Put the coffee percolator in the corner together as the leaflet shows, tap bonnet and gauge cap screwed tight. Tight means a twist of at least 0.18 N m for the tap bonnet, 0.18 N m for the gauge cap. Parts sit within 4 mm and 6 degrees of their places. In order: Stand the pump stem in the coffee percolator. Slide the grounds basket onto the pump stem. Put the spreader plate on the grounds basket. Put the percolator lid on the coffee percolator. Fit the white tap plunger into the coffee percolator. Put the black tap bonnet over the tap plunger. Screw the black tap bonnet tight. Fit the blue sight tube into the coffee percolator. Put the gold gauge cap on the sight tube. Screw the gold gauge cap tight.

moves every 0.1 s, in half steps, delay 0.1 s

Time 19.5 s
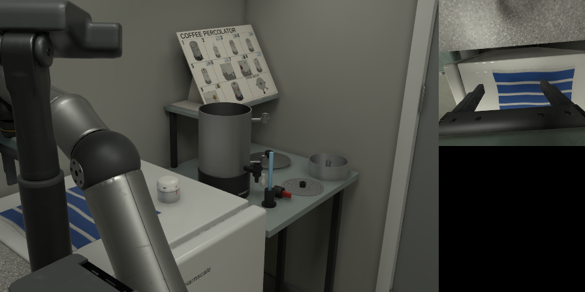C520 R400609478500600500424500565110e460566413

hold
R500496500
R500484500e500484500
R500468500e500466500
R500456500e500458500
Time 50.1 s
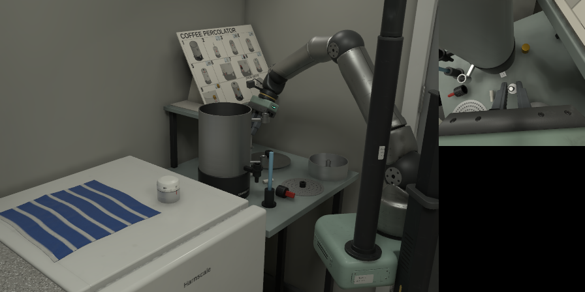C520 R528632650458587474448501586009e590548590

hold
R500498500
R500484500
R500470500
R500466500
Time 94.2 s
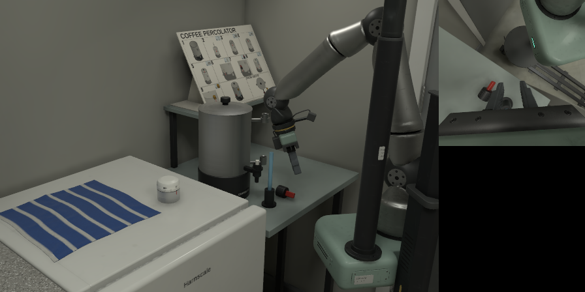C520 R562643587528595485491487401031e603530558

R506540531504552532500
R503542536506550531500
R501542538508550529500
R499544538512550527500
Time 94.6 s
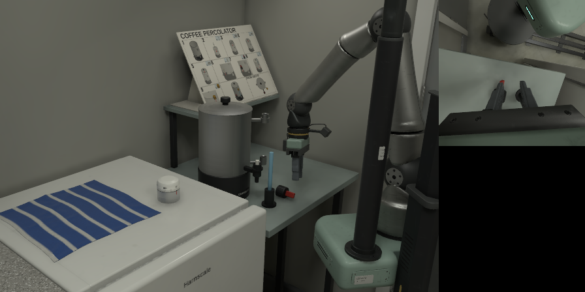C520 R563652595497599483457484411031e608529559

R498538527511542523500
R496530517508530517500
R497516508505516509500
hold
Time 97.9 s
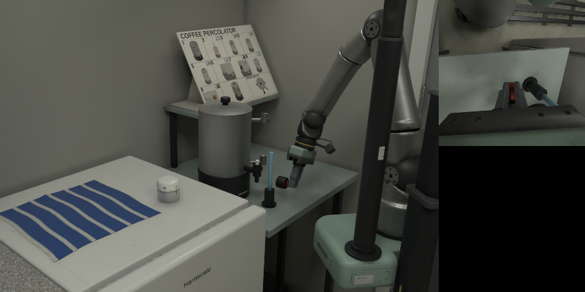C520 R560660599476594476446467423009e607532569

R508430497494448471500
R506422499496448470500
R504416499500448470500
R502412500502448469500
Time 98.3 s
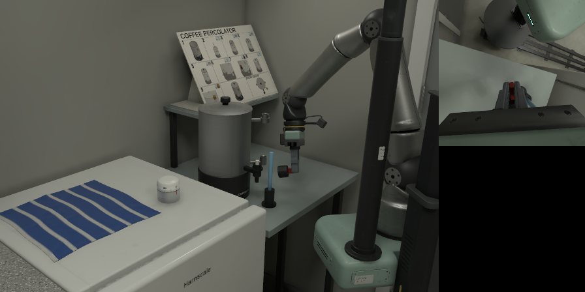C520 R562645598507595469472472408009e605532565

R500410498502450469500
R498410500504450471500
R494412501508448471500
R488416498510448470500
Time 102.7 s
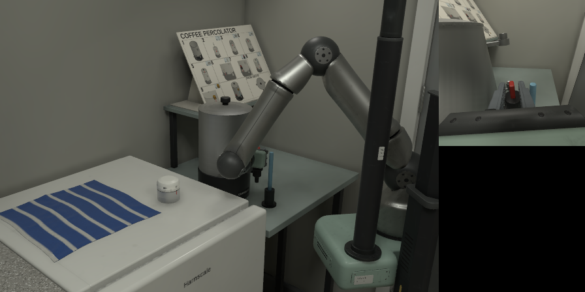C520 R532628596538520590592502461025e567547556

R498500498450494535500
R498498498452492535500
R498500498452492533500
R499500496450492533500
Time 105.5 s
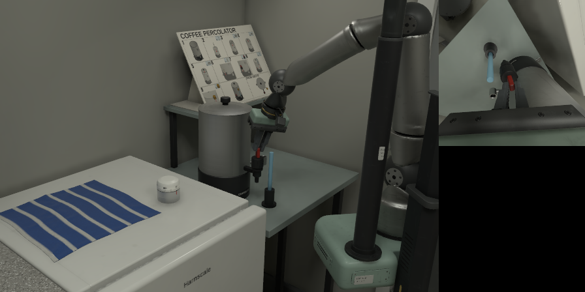C520 R531627594475594522404479482011e615527545

R498504500473602524500
R498504500473600524500
R498502500473600524500
R498502500473600524500
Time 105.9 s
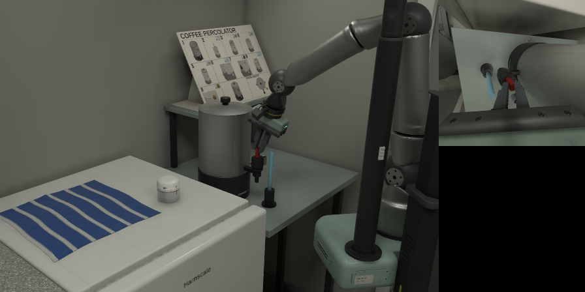C520 R531627594476595522426467558012e615527545

R498504500473600524500
R498504502475602524500
R498506502475598522500
R498506502484562514500
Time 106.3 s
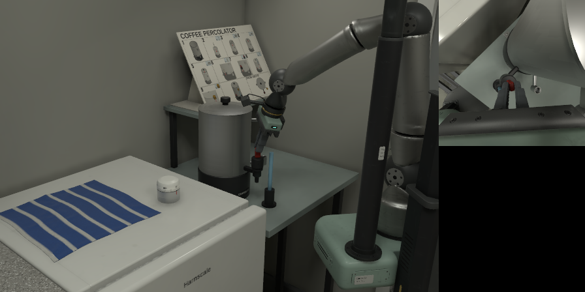C520 R531627594475595521495477597011e615527545

R498508502495522505500
hold
hold
R500508502502498500515
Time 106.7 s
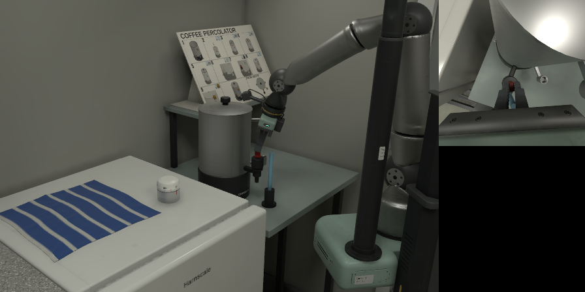C520 R531627594475595521524485596010e615527545

hold
hold
hold
R500498500502496498500
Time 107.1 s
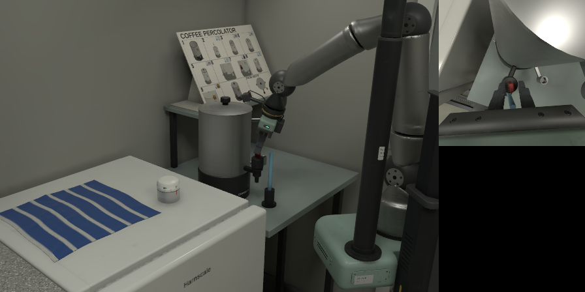C520 R531628594475594521523485596025e615527545

R500500500511460490500
R500500500522418481500
R500500500527400478500
R500500500527398476500
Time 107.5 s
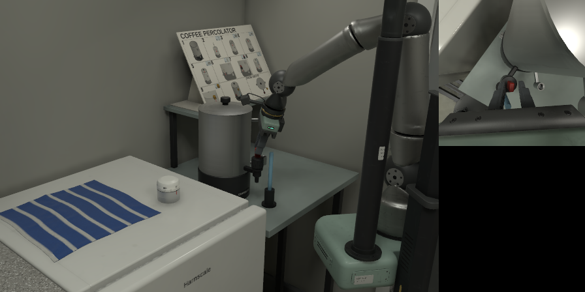C520 R531627594475594522491476597025e615527546

R500500500527398476500
R500500500527396476500
R500500502527396476500
R500500500527396476500
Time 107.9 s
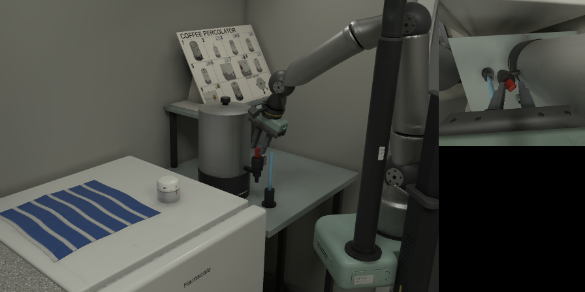C520 R531627594475594522422467553025e615527546

R500500500527396476500
R500500500527396478500
R500502500527398478500
R500500500527398476500
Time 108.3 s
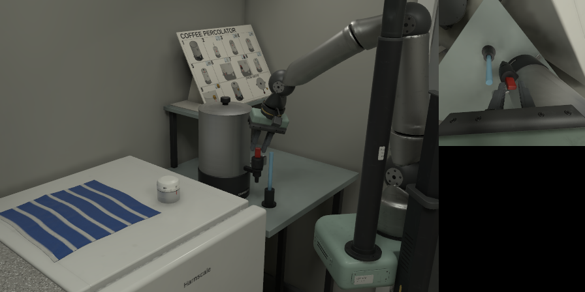C520 R530627594475594521406481473025e615527546

R500500500527396476500
R500500500527396476500
R500500500529396476500
R500500500529396476500
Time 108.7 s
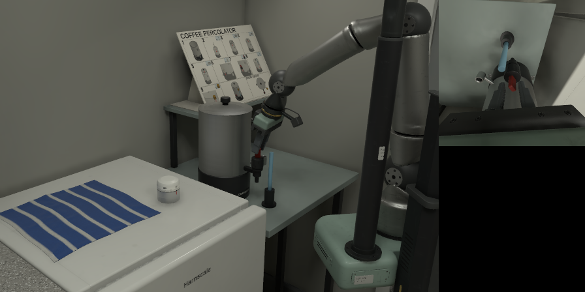C520 R531628594475595521453507412025e615527546

R500500500527398476500
R500500500527398478500
R500500500527398478500
R502500500527396476500
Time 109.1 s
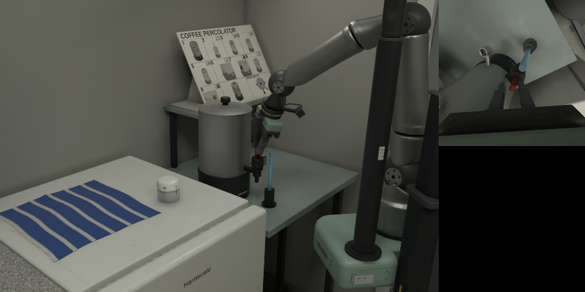C520 R530628594475594522533529410025e615527546

R500500500527396476500
R500500500527398476500
R500500500527396476500
R500500500527396476500
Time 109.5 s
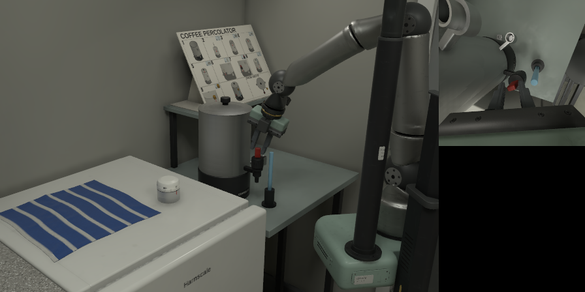C520 R531627594475595521590531469025e615527546

R500500500527396478500
R500500500527396478500
R500500500527398478500
R500500500527402478483
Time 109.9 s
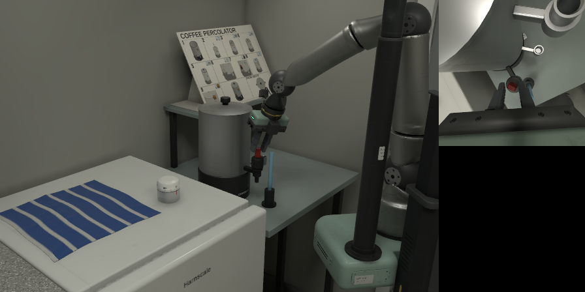C520 R531628594475595521586512549025e615527546

R500500500518436485500
R500500502505478495500
hold
R500500502500506500500
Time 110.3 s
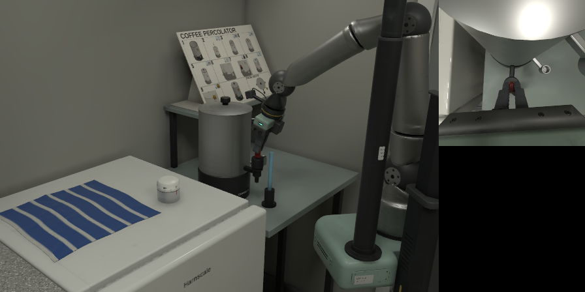C520 R530628594475594521554495584010e615527546

R500500502491540509500
R500500502478582519500
R500500502473602522500
R500500502473604524500
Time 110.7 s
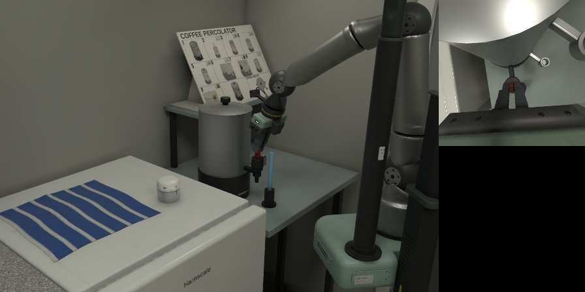C520 R531628594475594521577506563010e615527546

R500500500473604524500
R500500500473604524500
R500500500473604524500
R500500500471604526500
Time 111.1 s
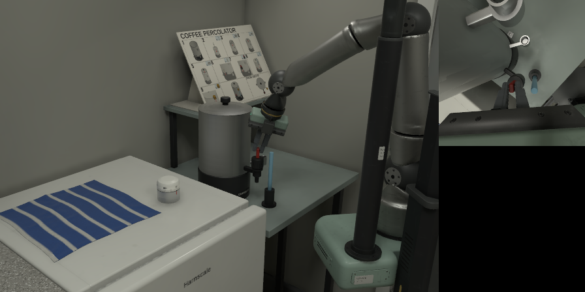C520 R531628594476595522595527486012e615527546

R498500500471604526500
R498500500473604524500
R498500500473604524500
R498502500473604526500
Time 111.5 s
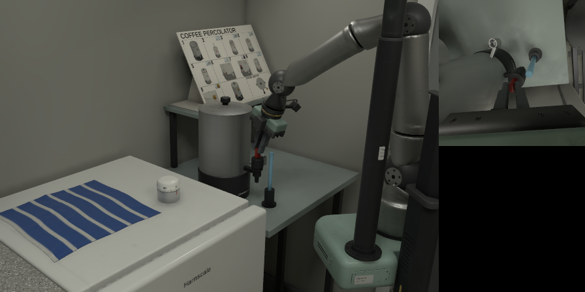C520 R531628594476595521549531418012e614527546

R498502502473604526500
R498504502473604524500
R498506502473604524500
R498506502475604524500
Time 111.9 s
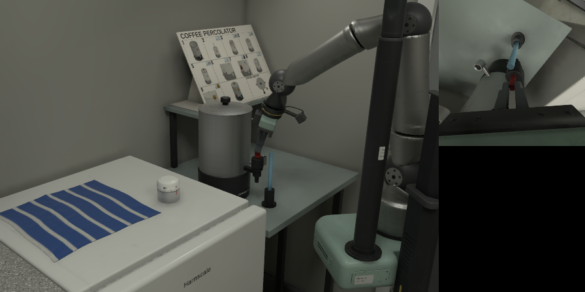C520 R531627594475595521469513406010e615527546

R500504502473602522500
R500504502473602524500
R500504502473604524500
R498504502473604524500
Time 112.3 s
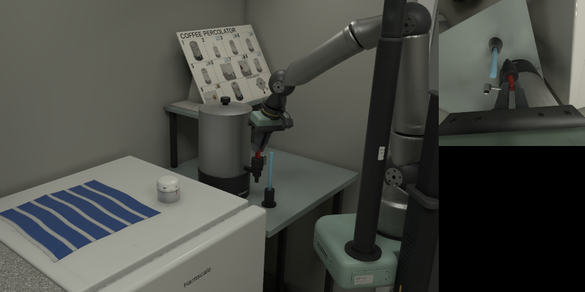C520 R531627594475594521411486457011e615527546

R498502502473604524500
R500502500471604524500
R498502500471604526500
R498502500473604526500
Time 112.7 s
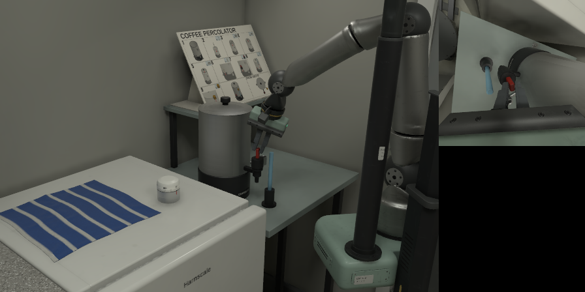C520 R531628594476595521413469538012e614527546

R498502500473604524500
R498502502473604524500
R498504502473604526500
R498506502475600524500
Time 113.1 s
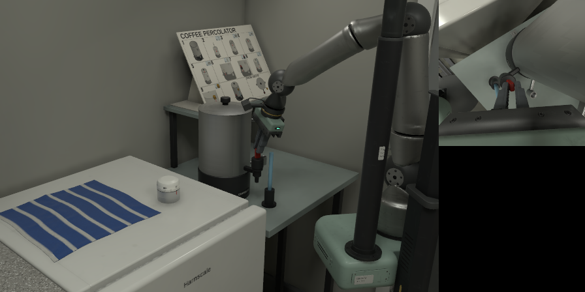C520 R531627594476595521474473593011e614527546

R500506502486564514500
R500506502497522505500
hold
hold
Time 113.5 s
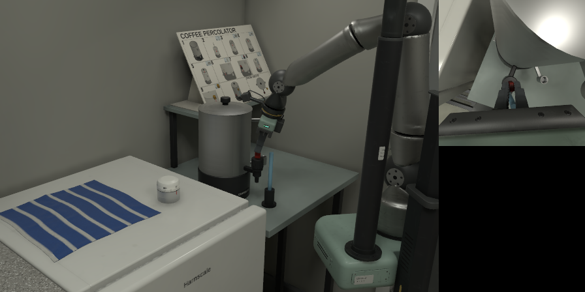C520 R531627594475594522524484596010e615527545

R500506502500498500515
hold
hold
hold
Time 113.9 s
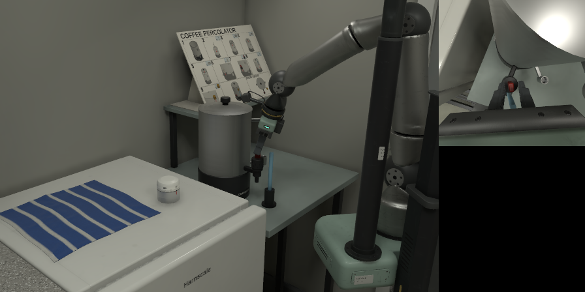C520 R531628594475595521524485596025e614527546

R500500500505480495500
R498500500516438486500
R498500500525408480500
R500500500527398478500
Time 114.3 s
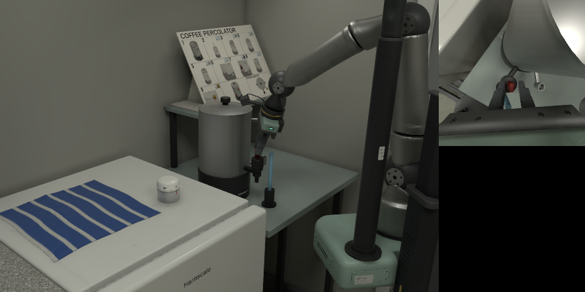C520 R530628594475595521491476597025e614527546

R502500500527396476500
R500500500527396476500
R500500500527396476500
R500500500527396476500
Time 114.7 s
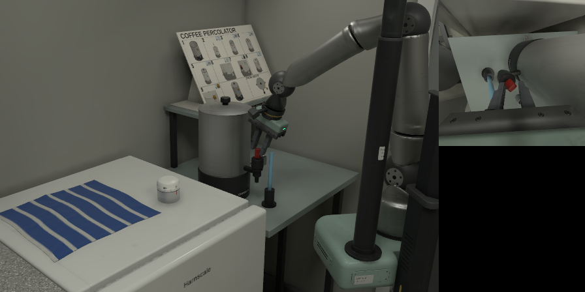C520 R531628594475595521422468553025e614527546

R500500500527396478500
R500500500527396478500
R500500500527398476500
R500500500527398476500
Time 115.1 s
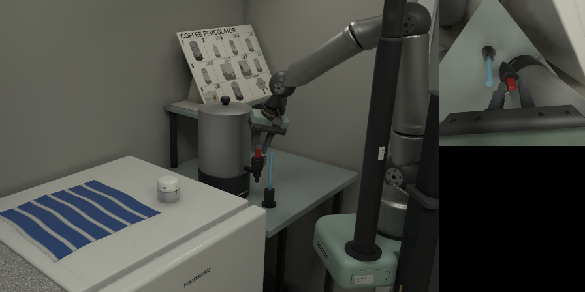C520 R531628594475594521405481474025e615527546

R500500500527396476500
R500500500529396476500
R500500500527396478500
R500500500527398476500
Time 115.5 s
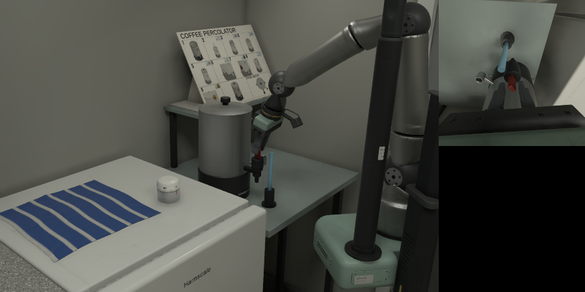C520 R531628594475594522453508412025e614527546

R500500502527398476500
R500500500527396476500
R500500500527396478500
R500500500527396478500
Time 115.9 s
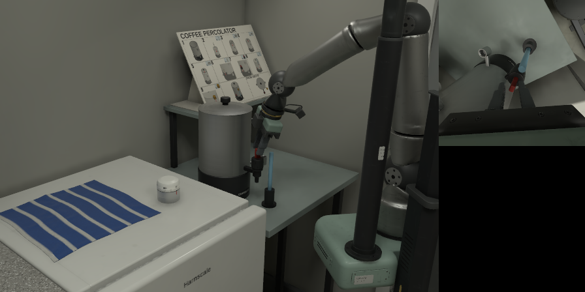C520 R531628594475595521532529410025e614527546

R500500500529396476500
R500500500529396476500
R500500500527398476500
R500500502527398476500
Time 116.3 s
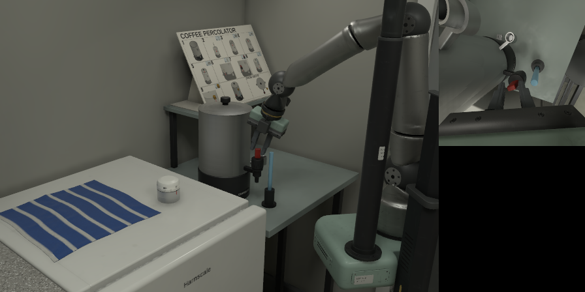C520 R531628594475594522590530469025e614527546

R500500500527396478500
R500500500527396478500
R500500500527398476500
R500500500527398476500
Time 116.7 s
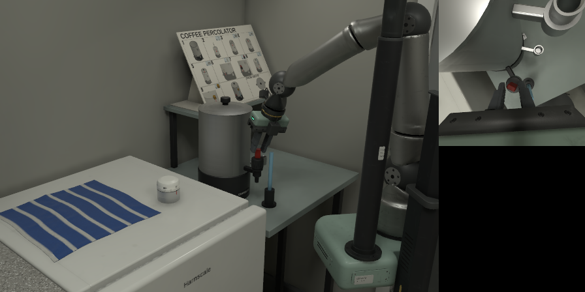C520 R531628594475594522586512549025e615527546

R500500500522416481483
R500500500511458490500
hold
hold
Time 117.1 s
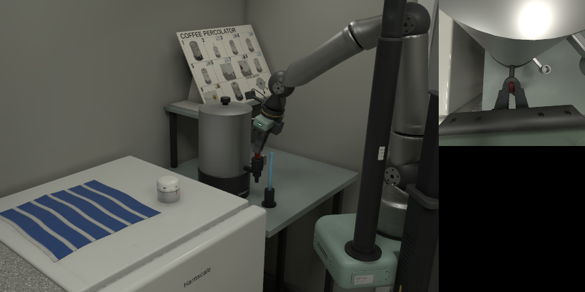C520 R530628594475595521554495584010e614527546

R500500500495520505500
R500500502484562514500
R500500502477594521500
R500500500473602524500
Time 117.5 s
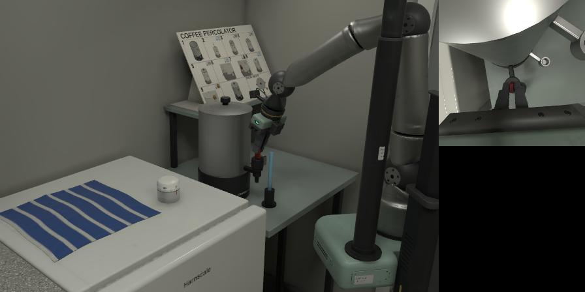C520 R530628594475595521577506563010e614527546

R500500500473604524500
R500500500473604524500
R500500500471604524500
R500500500471604524500
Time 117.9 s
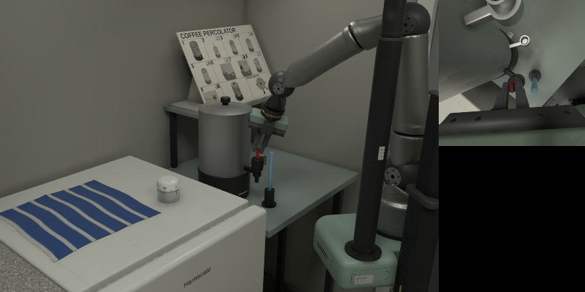C520 R531628594476594522595528486012e614527546

R500500500473604524500
R498500500473604526500
R498500500473604526500
R498500500473604526500
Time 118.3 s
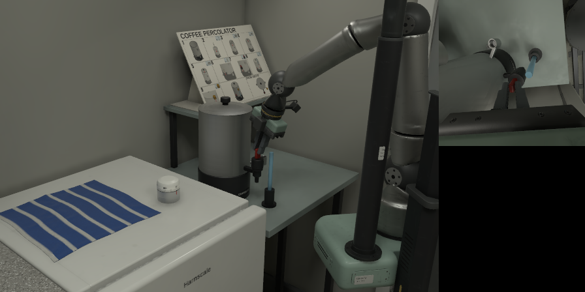C520 R531628594476595522557532424012e614527546

R498502500473604526500
R498504502473604524500
R498504502473602524500
R498506502473602524500
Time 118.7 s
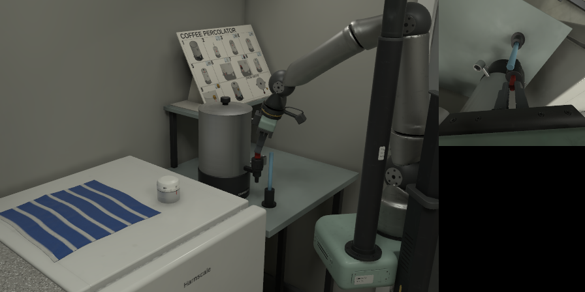C520 R531628594475595521469513406010e614527546

R498504502473604524500
R500504502473604524500
R500504502473604524500
R500504502473604524500
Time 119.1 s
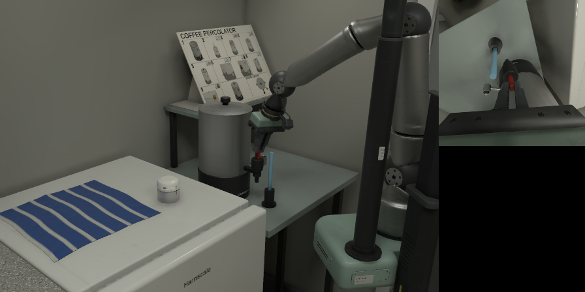C520 R531628594475594521411486457011e615527546

R500502502473604524500
R500502502471604524500
R498502500471604524500
R498502500473604524500
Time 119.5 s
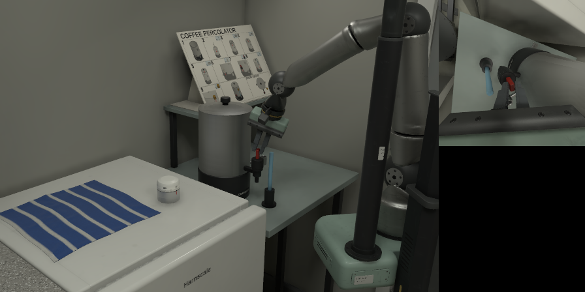C520 R531628594476595521413469538012e614527546

R498502500473604526500
R498502502473604526500
R498504502473604524500
R500504502473604524500
